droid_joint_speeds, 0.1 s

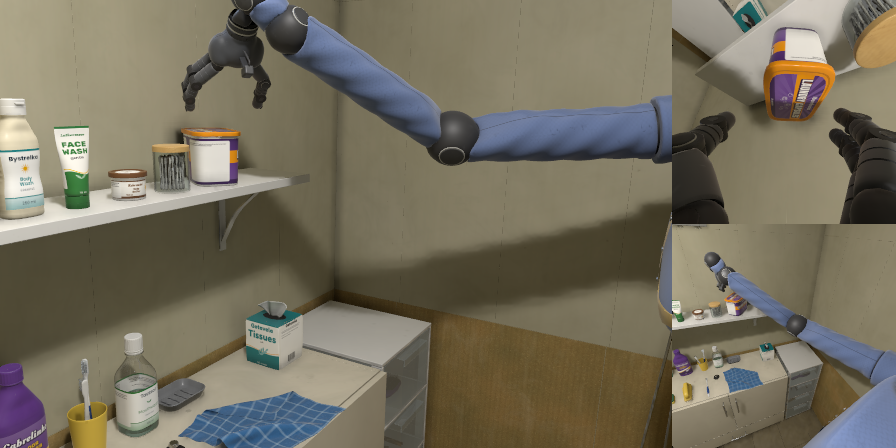R joints 82 -15 -44 56 11 -112 -34, 1042 193 707, 58 -35 -74, 54 84 3, 130, tips 0 -77 176, 15 75 179, -15 75 179. Torso joints 929. Camera 169 1171 717, 50 -84 -22, -86 -52 2

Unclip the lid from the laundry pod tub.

[0.12, -0.20, 0.33, -0.42, 0.01, -0.01, -0.08, 0.15, 0.000, 0.000, 0.000, 0.000, 0.000, 0.000, 0.000, 0.000, 0.000, -0.001]
